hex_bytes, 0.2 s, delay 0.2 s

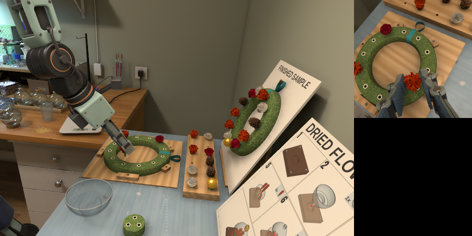R -122 337 574, 42 83 35, 64 0 -77, 28. Camera 410, 3 40 92, 100 -7 0

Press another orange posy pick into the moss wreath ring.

7A5800880800800800E07
